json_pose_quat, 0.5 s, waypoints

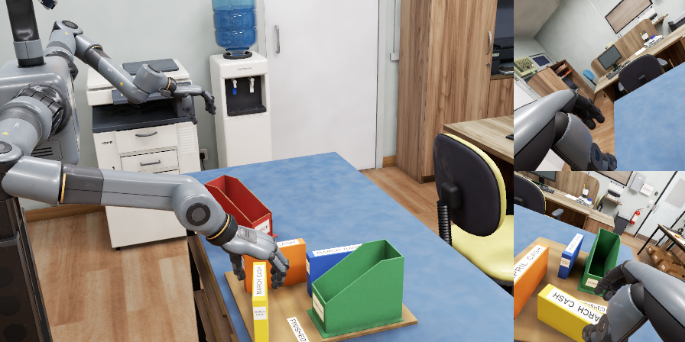R 458 -555 148, 7 23 -97, 96 -27 0, 49, tips 17 14 124, 27 79 125, 6 80 124, -16 80 121. L 513 295 252, 33 8 -94, -91 -24 -34, 51, tips 17 -13 124, 27 -81 125, 6 -81 125, -16 -81 121. Base. Camera 217 -1538 765, 23 90 -36, 96 -27 -6
{"right": {"position": [0.458, -0.555, 0.148], "rotation": [0.073, -0.789, -0.602, -0.098], "gripper": 0.049, "thumb": [0.017, 0.014, 0.124], "index": [0.027, 0.079, 0.125], "middle": [0.006, 0.080, 0.124], "ring": [-0.016, 0.080, 0.121]}, "left": {"position": [0.513, 0.295, 0.252], "rotation": [0.133, -0.780, 0.602, -0.106], "gripper": 0.051, "thumb": [0.017, -0.013, 0.124], "index": [0.027, -0.081, 0.125], "middle": [0.006, -0.081, 0.125], "ring": [-0.016, -0.081, 0.121]}, "base": [0.000, 0.000, 0.000]}

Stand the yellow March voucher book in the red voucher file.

{"right": {"position": [0.458, -0.556, 0.113], "rotation": [0.072, -0.793, -0.597, -0.098], "gripper": 0.048, "thumb": [0.017, 0.015, 0.124], "index": [0.027, 0.078, 0.125], "ring": [-0.015, 0.080, 0.121]}, "left": {"position": [0.514, 0.295, 0.252]}}
